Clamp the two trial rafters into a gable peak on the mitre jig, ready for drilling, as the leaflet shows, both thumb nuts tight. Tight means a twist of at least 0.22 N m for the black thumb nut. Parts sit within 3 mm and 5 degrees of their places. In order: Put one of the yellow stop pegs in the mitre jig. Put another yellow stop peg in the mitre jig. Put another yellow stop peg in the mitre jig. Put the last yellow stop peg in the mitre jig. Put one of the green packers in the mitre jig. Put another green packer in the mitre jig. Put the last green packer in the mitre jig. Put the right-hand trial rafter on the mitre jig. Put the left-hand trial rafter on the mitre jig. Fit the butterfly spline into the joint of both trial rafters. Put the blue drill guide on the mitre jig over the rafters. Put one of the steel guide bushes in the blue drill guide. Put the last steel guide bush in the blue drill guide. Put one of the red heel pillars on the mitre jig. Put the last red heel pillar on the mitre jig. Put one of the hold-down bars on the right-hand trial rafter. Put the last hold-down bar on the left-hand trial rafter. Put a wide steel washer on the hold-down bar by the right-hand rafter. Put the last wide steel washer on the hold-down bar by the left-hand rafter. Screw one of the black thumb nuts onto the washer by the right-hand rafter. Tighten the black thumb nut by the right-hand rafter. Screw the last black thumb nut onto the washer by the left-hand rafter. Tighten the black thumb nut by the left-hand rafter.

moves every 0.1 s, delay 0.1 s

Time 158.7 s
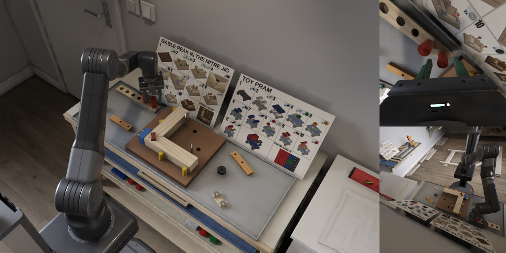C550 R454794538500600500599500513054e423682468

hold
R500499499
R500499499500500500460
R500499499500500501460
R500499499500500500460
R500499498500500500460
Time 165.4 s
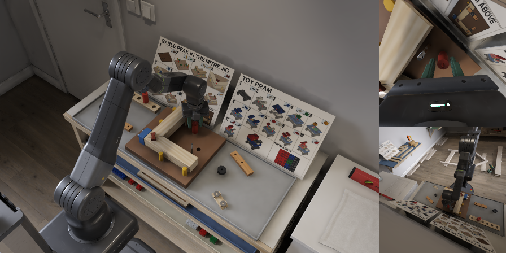C550 R503789496500600500599500513038e449670447

R491461506500504500516
R480465516500508500500
R470473525500511500500
R464482530500513500500
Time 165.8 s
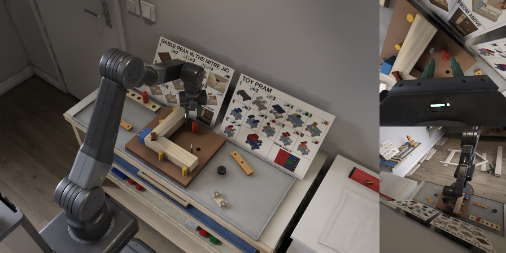C550 R497774501500600500600500505049e442665444

R461488533500514500500
R459493533500515501500
R459496533500515501500
R460499533500515500500
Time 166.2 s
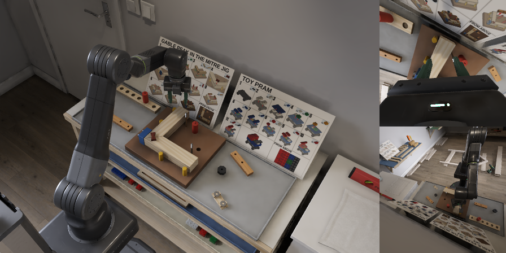C550 R478769517500600500598500480054e433666450

R460501533501515500500
R460503533501515500500
R460505533500515500500
R460508533500515501500
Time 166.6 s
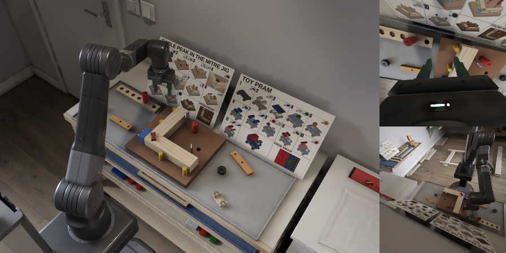C550 R463770531501600500592499461054e425670458

R462511531501515501500
R465514528501514500500
R472516522501510500500
R483516514500506500500
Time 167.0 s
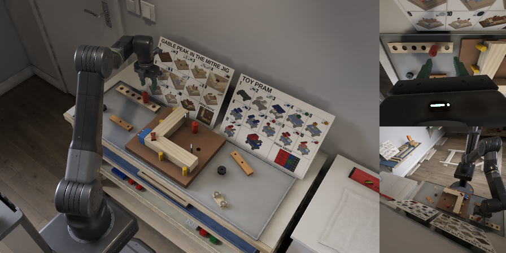C550 R447776544500600500582499442054e418678466

R492512506500503500500
hold
R500500498501500501500
hold
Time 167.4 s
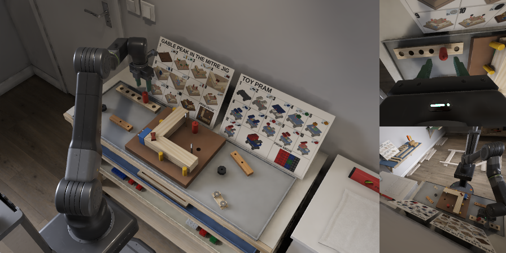C550 R443780547500600499579499439054e417680468

R500499499
R500503499
R500511497
R501519496
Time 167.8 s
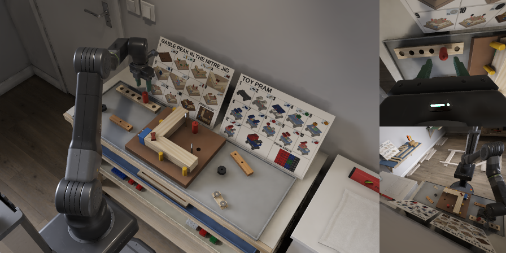C550 R443782547500600500579500439054e417681469

R501524497
R500523499
R500519499
R500511499
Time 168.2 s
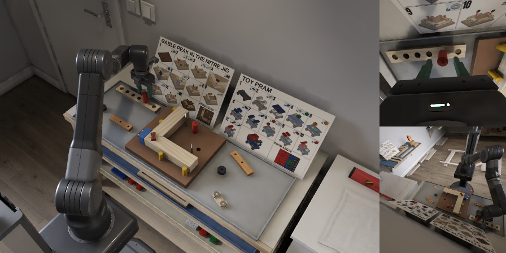C550 R443792547500600500579500439054e418685472

hold
hold
R500499498500500500460
R500499499500500500460
R500499499500500500460
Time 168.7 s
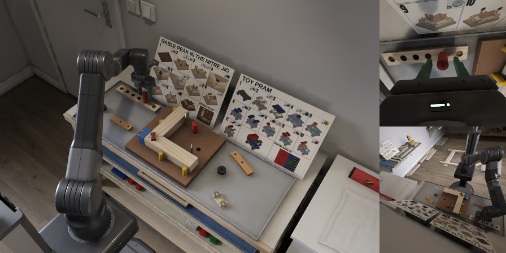C550 R443794546500600500579500439054e418686472

hold
hold
R500499499501500500467
hold
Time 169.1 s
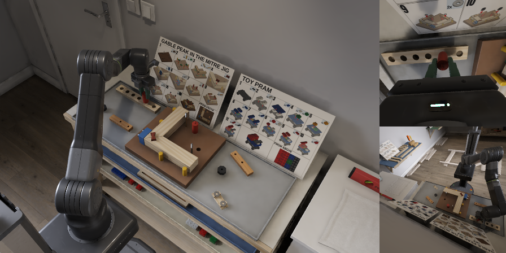C550 R443794546500600500579500439027e418686472

hold
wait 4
R500489498
R502479497
R508468490
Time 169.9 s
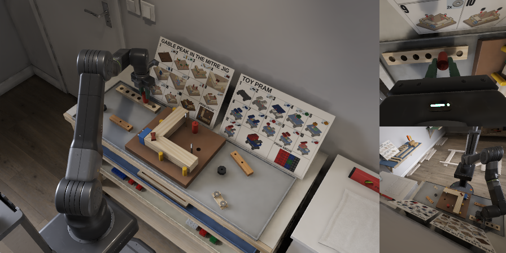C550 R443791546500600500579500439026e418683470

R515464481
R524467471
R530475463
R533481460
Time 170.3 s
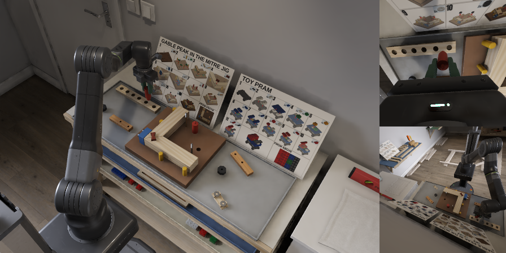C550 R451778537500600501579501439026e422672460

R534485459
R534489458
R534491457
R535493457
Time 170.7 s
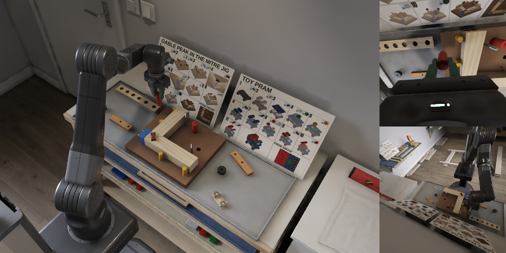C550 R468772517499600501579501439026e428663449

R535496457
R535498457
R534500458
R534502458
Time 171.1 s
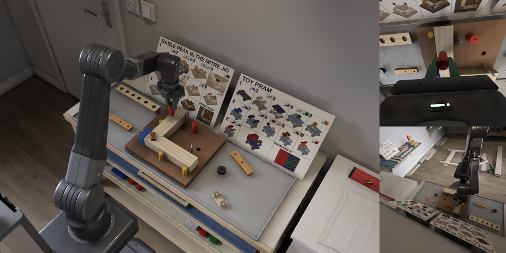C550 R481771501499600501579501439026e435659439

R534505458
R535507458
R534511458
R531517462
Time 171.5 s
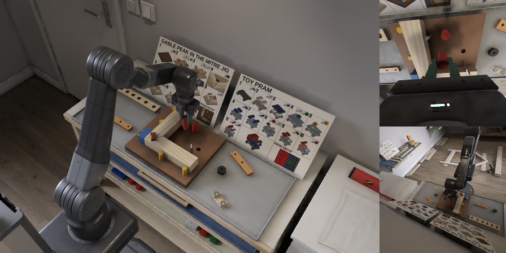C550 R496774483499600501579501439026e443658433

R526521467
R517521478499500499500
R508518489
R502510496
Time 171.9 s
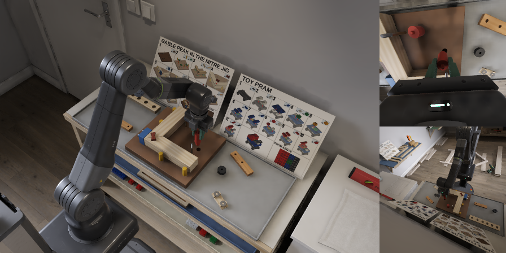C550 R506783471499600500579500439026e450661433

hold
hold
hold
R498504501
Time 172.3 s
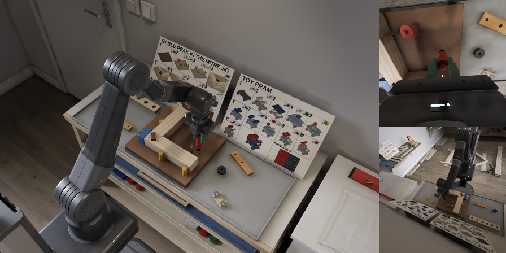C550 R506784470500600500579500439026e451661433

R498508501
R499509500
R499508500
R499510499
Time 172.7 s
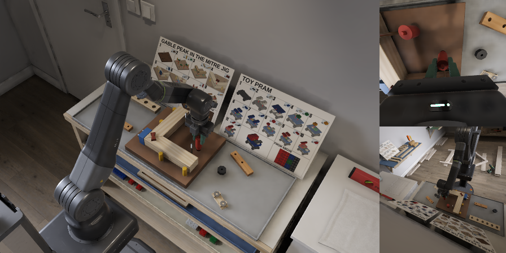C550 R506788471500600500579500439026e452663435

R499512499
R499511499
R499507500
R499503500
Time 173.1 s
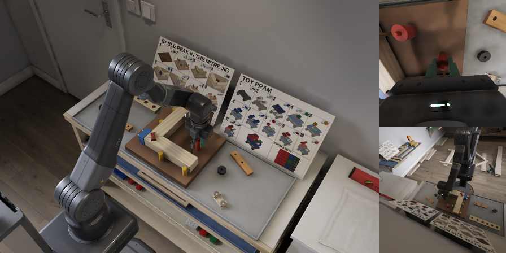C550 R506792471500600500579500439026e454665436

hold
hold
R499502500500500500512
hold
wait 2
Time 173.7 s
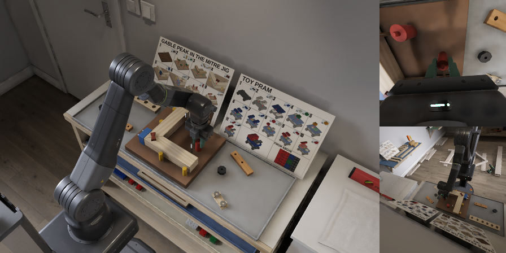C550 R506793471500600500579500439026e454665437

hold
hold
R500493499
R500483499
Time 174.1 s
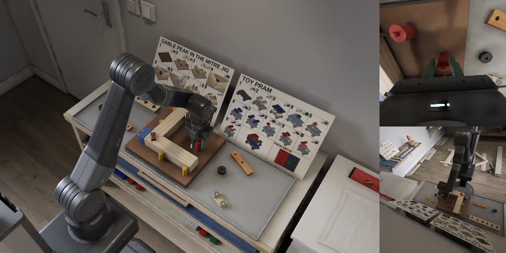C550 R506792471500600500579500439038e454665436

R500475499
R500470499
R504474498500496500518
R512484495500490500500
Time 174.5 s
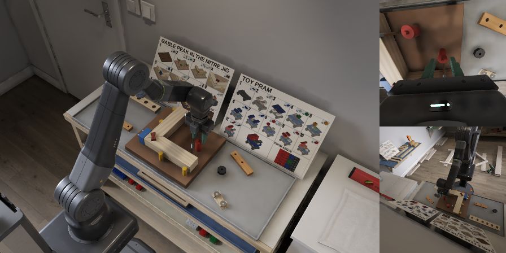C550 R507781470500600500581500441038e450660432

R521494493500485500500
R526500491500481500500
R529504489500479500500
R529506489500478500500
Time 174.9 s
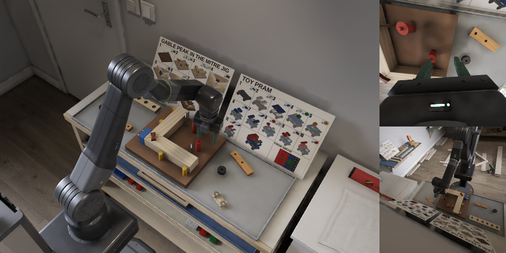C550 R518781467500600500593500465056e456663431

R530508489500478500500
R530509489500478500500
R530510489500478499500
R529511490500478499500
